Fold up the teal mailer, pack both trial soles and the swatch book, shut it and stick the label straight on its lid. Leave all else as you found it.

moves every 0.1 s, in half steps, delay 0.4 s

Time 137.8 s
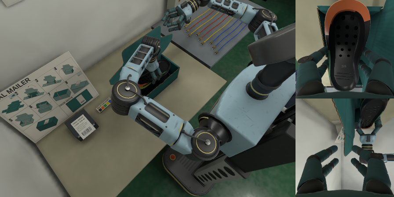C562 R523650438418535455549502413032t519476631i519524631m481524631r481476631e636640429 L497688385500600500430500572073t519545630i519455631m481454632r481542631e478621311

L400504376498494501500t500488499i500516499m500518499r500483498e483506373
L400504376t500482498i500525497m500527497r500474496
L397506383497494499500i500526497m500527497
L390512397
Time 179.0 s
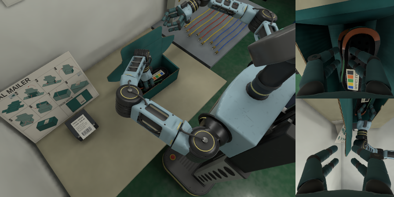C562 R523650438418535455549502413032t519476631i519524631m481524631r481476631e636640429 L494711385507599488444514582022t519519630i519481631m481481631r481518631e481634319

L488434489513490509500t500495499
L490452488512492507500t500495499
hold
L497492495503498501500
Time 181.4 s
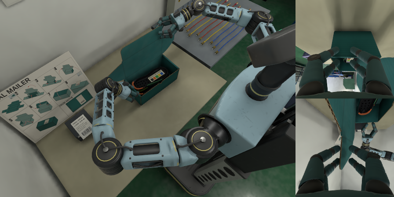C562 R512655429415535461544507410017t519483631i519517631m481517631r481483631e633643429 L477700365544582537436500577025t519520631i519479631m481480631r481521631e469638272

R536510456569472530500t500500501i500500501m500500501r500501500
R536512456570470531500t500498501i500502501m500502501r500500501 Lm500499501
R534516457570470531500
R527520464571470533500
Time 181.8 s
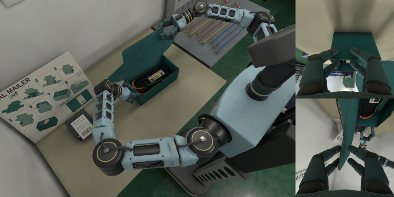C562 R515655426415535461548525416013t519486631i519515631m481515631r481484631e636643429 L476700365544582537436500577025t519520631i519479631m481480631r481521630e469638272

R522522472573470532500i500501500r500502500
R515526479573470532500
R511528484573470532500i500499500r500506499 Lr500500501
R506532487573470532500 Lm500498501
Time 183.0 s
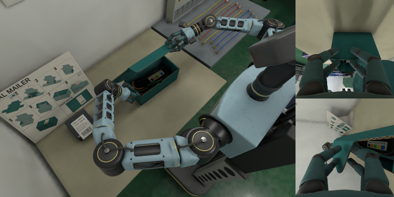C562 R525665414415535461523592532014t519485631i519515631m481514631r481479633e648649424 L476700365544582538436500576025t519520631i519479631m481480631r481520631e469638272

R498516508542484518500r500515494 Lr500501500
R500510507526490512500
Rr500514494
Rr500514494 Lm500498501
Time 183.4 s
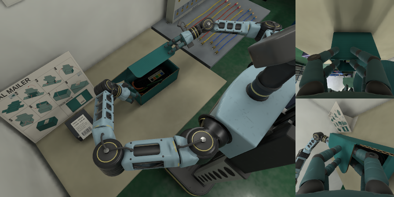C562 R524670415415535461500574567013t519485631i519514631m481514631r481483632e647653423 L476700365544581538436499576025t519520631i519479631m481479631r481520631e469638272

R502500503499500498500
R502498503491502494500
R500494504479508490500 Lm500498501
R499488506463516483500r500511495
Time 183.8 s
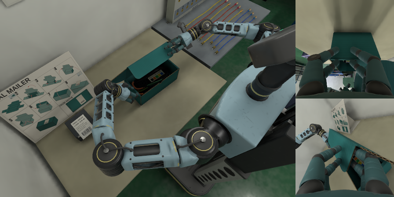C562 R524672415414535462491563577013t519485631i519514631m481514631r481486632e646654423 L476700365544581538436499577025t519520631i519479631m481479631r481520631e469638272

R500482507447522477500
R498478508436526470500
R498476511429528467500r500508496
R494474513426530466500r500507497
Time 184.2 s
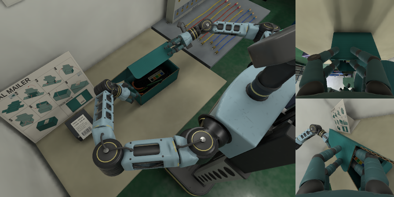C562 R524671415415535461495568573013t519485631i519515631m481514631r481488631e646653423 L476700365544581538436500577025t519520631i519479631m481479631r481520631e469638272

R492472514426532466500r500505498
R493472512426532466500r500504498
R495472510426530466500i500499500r500502499 L503502498t500505500i500496500m500494501r500506500
R495474508429530467500i500501500r500501500 L494492490m500493501r500507500
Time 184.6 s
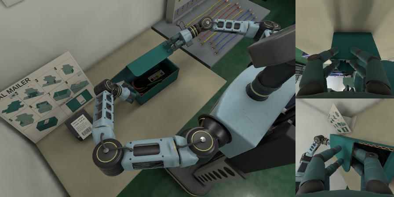C562 R523667416415535461516588544012t519485631i519514631m481514631r481491629e645651425 L476700365544581537436500577025t519520631i519479631m481479631r481520631e469638272

R495476508434528471500r500499500 L481482481500504504500m500492501r500508500
R496480505444524476500r500497501 L471470473513526513500r500505501
R497484502458518482500t500494500i500507500m500506500r500490502 L468464468529552524500m500499500r500501500
R500490500476510489500t500491500i500510500m500510500r500485502 L470460467545574533500m500502499r500498500
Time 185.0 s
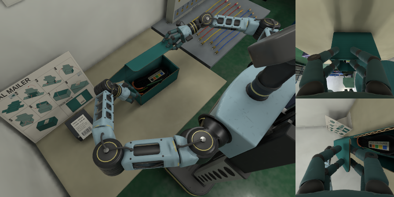C562 R522663418415535461539592499011t519485631i519513631m481514631r481492628e644648426 L476700365544582537436500577028t519523631i519478631m481479631r481522631e469638272

R503494501490504495500m500509500 L471460469552586540500e504494473
R518492505t500495500r500491501 L473460469555592541500e503492479
R536484515e525486494 L476458470556596543500m500501500
R560476523e548476486 L476458470556596543500
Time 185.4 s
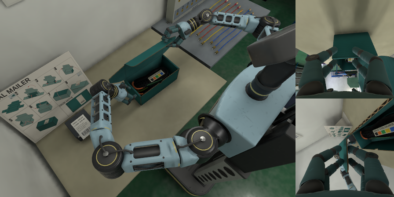C562 R521660419415535461548581467018t519483631i519516631m481517631r481487630e643646426 L472695361544582537450487586033t519525631i519475631m481472632r481527631e470637267

R573470532503498501500t500499500i500502500m500501500r500498500e553470483 L478456469557596544500
R567476531522486505500 L478458469555594546500
R549484528542472511500i500501500 L479456471554594548500
R532492525559460515500 L478456476552590555500
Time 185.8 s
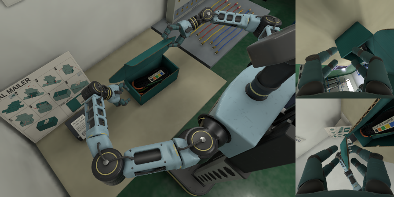C562 R523659420415535461549579464031t519476631i519523631m481524631r481477631e645646426 L467690357545580539497457590033t519525631i519475631m481474631r481526631e471636264

R526498522566456515500 L477456482551586562500
R525498520569454515500 L477456491553582568500
R526498519569454515500 L477456498554580570500
R527498521569456515500 L479458511554580570500
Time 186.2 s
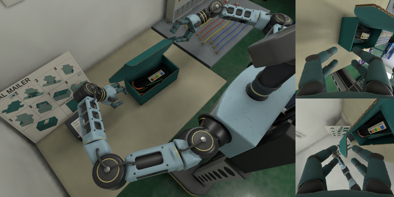C562 R534655426417538459549585480034t519475631i519525631m481525631r481475631e652642424 L463681351545580540560440553033t519525631i519475631m481475631r481525631e472635260

R526500522569456515500 L479464523553580568500
R523502521569456515500 L482472535553580568500
R521504522568456514500 L484478541553578568500
R519506523568456514500 L485480550547570563500
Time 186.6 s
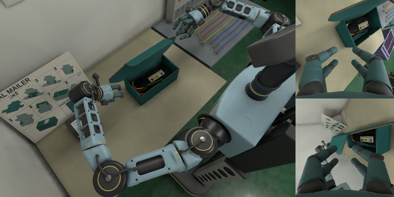C562 R538655430424548455540588526034t519475631i519525631m481525631r481475631e649642425 L458674350534582546593462500033t519525631i519475631m481475631r481525631e473635255

R517510523569456515500 L484480557539558551500
R512514523569456515500 L485480562526536533500e483496548
R507518522569456515500 L487482558514518517500e486496552
R501522521569456515500 L491486539
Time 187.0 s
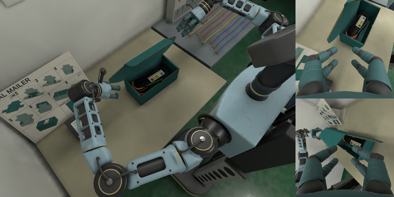C562 R542655433430557457524575562034t519475631i519525631m481525631r481475631e648642425 L455670355526579556590501457033t519525631i519475631m481475631r481525631e473635255

R496524517569456515500
R494524513569456515500 L499496503
R493524512568456514500
R491524513566456515500
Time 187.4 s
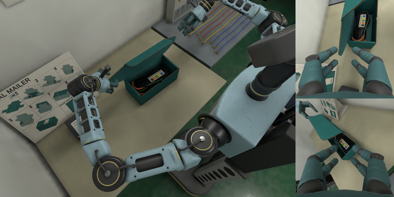C562 R544658438435568466495541591034t519475631i519525631m481525631r481475631e647641426 L452666366524574563572530437033t519525631i519475631m481475631r481525631e471635263

R491522513561458513500
R494518509552466512500
R497514507539476509500
R499508503525486506500
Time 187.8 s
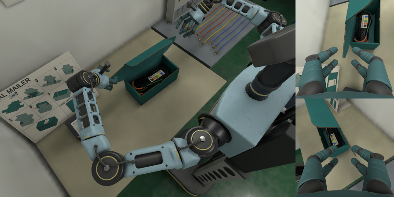C562 R543663441436573478469501595034t519475631i519525631m481525631r481475631e647642426 L452666368523574563572530438033t519525631i519475631m481475631r481525631e471635264

hold
hold
hold
hold
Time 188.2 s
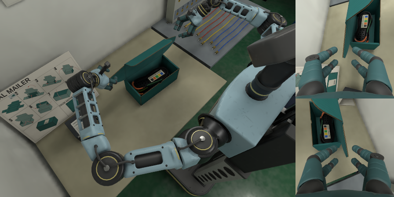C562 R541666443435574486453475585034t519475631i519525631m481525631r481475631e648643425 L452666368523574563572530438033t519525631i519475631m481475631r481525631e471635264

hold
hold
L503498501
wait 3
R495508496 L508508505
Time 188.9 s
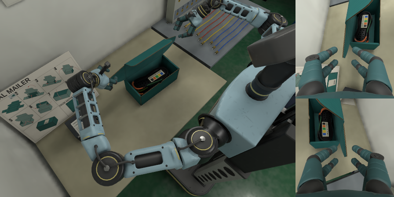C562 R541666443434574488451470582034t519475631i519525631m481525631r481475631e648643425 L452666368523574563572530438033t519525631i519475631m481475631r481525631e471635264

R488520493 L514518510
R476532492 L518532521
R470538490500498500500t500505500i500494500m500495500r500505500 L518540529t500494500i500505500m500506500r500494500
R472534494i500490500r500511500 L515536528t500498500i500501500m500502500r500498500
R480524494t500505500i500490500m500495500r500510500 L511526521t500497499i500505499m500506499r500495499
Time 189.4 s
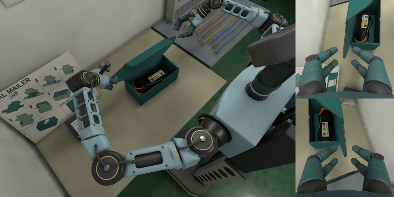C562 R541667443434574488451470582034t519475631i519525631m481525631r481475631e648643425 L452666369523574563572530438033t519525631i519475631m481475631r481525631e471636264

R486516497t500505500i500495500m500495500r500505500e486504504 L509516513t500495500i500504500m500505500r500495500
R490512495t500505500i500497500m500495500r500503500e490498504 L507512507t500496500
R492508495t500501500i500499500m500499500r500501500e492500503 L506510506t500496501i500503501m500504501
R495506496498502501500t500503498i500494498m500495498r500506498 L505508504500498500500t500496500i500504500m500504500r500496500
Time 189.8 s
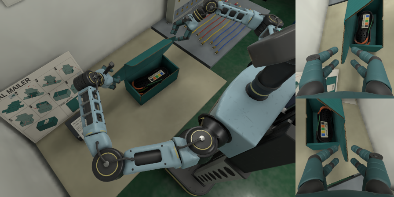C562 R536673442434574487450470582024t519479631i519519631m481521631r481481631e644646426 L455673373524574563572530437028t519522631i519478631m481478631r481522631e470637267

R500506493493510500500t500501500i500499500m500499500r500501500 L506504498497490492500i500504500
R507504488485520498500t500504499i500496499m500495499r500504499 L511502491495480484500t500497499i500504499m500505498r500495499
R514502477471534495500m500496499 L518500484489466471500t500499500i500502500m500501500r500498500
R518502469460546492500i500497499 L527502478487454461500t500497500i500504499m500505499r500496499
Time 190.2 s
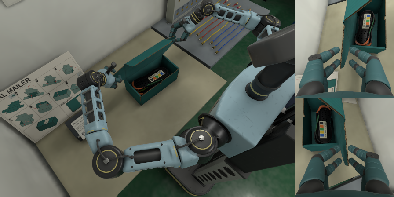C562 R534675442434574488450470581016t519484631i519515631m481517631r481485631e643646426 L456675375524574563572530438020t519518631i519481631m481482631r481518631e470638268

R517502460450554492500t500499501i500502501m500501501r500497501 L534502476484444453500t500498499r500497499
R517504456446560489500i500503501r500497501 L542504476481440448500t500497499i500503499m500506498r500497499
R511504450443562489500 L549504481480438446500t500501501i500499501m500499501r500502501
R506504446441564490500 L552504486479436445500t500502501i500498501
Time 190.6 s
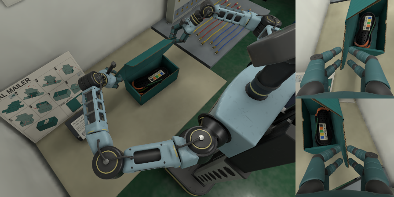C562 R535676440434574488461480590009t519487630i519512630m481514630r481488630e645645426 L457675374523574563582520446013t519515631i519485631m481485631r481514631e470638266

R498504444441564490500 L555502493479436445500
R493502448441564490500m500497500 L554502499481436444500e501492494
R485502450441564490500 L552502507482436445500m500501499e498488501
R481500455443564489500m500496499 L547502510482436445500
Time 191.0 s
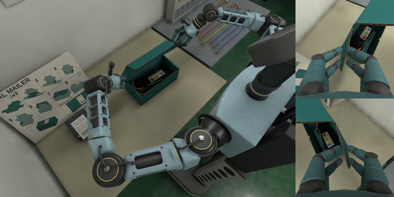C562 R537676434434574488489506599012t519485631i519513631m481516632r481486631e648645425 L463676371523574563596493473009t519513630i519488630m481486631r481512630e471637262

R478500462444562490500 L543502515480438446500
R477500467447560491500m500496499 L537500517482442450500t500499500m500502499
R481500474455550493500 L529500515485452458500m500503499
R485498481468538494500m500495498 L521500510488462467500
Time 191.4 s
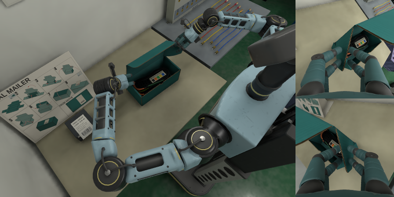C562 R536677425434574488526538589012t519485631i519514631m481517632r481486631e648645425 L472677370523574563592462511013t519515631i519486631m481484632r481514631e472636260

R492498488481522496500 L512498504493478481500m500504499
R497498495492510498500m500494497 Lt500498499
R503498501503496501500 L500498496502504503500m500505499
R508498505514484503500 L496500493506516513500t500497499
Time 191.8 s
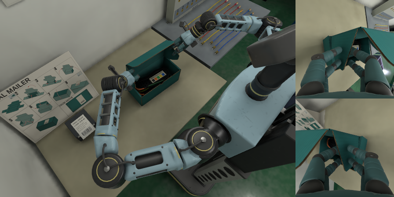C562 R532677419434574488557560557013t519485631i519514631m481517632r481486631e644647426 L478677373523574563566440546013t519516632i519486631m481483631r481514631e471635262

R513498509528470506500t500501499m500495498 L488500489509530525500m500506499
R517498513538458507500t500502499m500495499e517486496 L484498486513542535500t500496499
R521498518546450509500 L478498483515550542500m500505499
R521498522549444509500 L475498483518554548500
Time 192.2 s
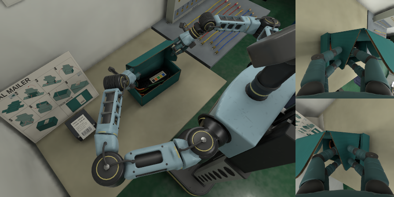C562 R531677419434574488560561551013t519485631i519514631m481515631r481486631e644647426 L479677374523574563561438550014t518516631i519486631m481484631r481514631e471635262

R519498526551442510500 L471498485519556549500
R517498530551442510500m500499500 L468498487519558549500m500501499
R515498531551444510500 L466498491518558548500
R513498532548446508500t500500501m500501500 L465498494517554546500m500499499
